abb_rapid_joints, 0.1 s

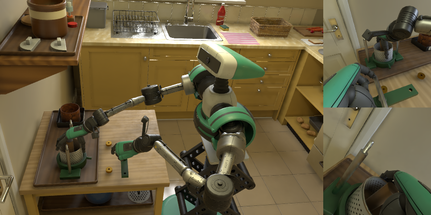R joints 76 5 -67 56 25 -61 51, 709 16 92, 20 1 -98, 98 3 20, 96, tips 15 -8 123, 21 110 121, 4 107 125, -13 103 122, -28 102 103. L joints 78 69 -76 129 59 -51 79, 470 109 152, 1 -51 -86, -100 -2 0, 60, tips 16 6 125, 16 -93 126, 7 -45 63, -10 -43 56, -22 -42 51. Torso joints 262. Base. Camera 492 1120 1078, -14 -82 -56, -99 12 8
T_ROB_R: MoveAbsJ [75.6,4.9,-66.8,55.6,25.4,-60.9,51.3], vmax, fine, tool0;
T_ROB_R: g_MoveTo 96.0;
T_ROB_R: Set_thumb [14.7,-8.2,123.5];
T_ROB_R: Set_index [21.1,110.0,120.7];
T_ROB_R: Set_middle [3.7,106.8,125.5];
T_ROB_R: Set_ring [-12.6,103.4,122.2];
T_ROB_R: Set_little [-28.3,102.3,103.4];
T_ROB_L: MoveAbsJ [77.9,69.3,-76.1,128.8,58.7,-50.5,78.9], vmax, fine, tool0;
T_ROB_L: g_MoveTo 59.7;
T_ROB_L: Set_thumb [16.4,5.7,124.6];
T_ROB_L: Set_index [15.6,-93.1,125.9];
T_ROB_L: Set_middle [6.7,-44.7,62.5];
T_ROB_L: Set_ring [-10.4,-43.1,55.6];
T_ROB_L: Set_little [-22.0,-41.7,51.0];
Set_torso [261.7];
Set_base [0.0,0.0,0.0];

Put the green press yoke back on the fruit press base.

T_ROB_R: MoveAbsJ [75.5,5.1,-66.8,56.2,25.4,-61.3,51.5], vmax, fine, tool0;
T_ROB_R: Set_thumb [14.7,-9.2,123.5];
T_ROB_R: Set_index [21.1,111.0,120.7];
T_ROB_R: Set_middle [3.7,107.8,125.5];
T_ROB_R: Set_ring [-12.6,104.4,122.2];
T_ROB_R: Set_little [-28.3,103.3,103.4];
T_ROB_L: MoveAbsJ [78.0,69.3,-76.0,128.9,58.9,-50.6,78.8], vmax, fine, tool0;
T_ROB_L: g_MoveTo 45.0;
T_ROB_L: Set_thumb [18.7,-28.9,125.6];
T_ROB_L: Set_index [17.9,-55.3,122.7];
T_ROB_L: Set_middle [6.7,-44.7,62.4];
T_ROB_L: Set_ring [-10.6,-43.4,55.3];
T_ROB_L: Set_little [-21.3,-41.0,51.2];
Set_base [0.1,0.1,0.0];
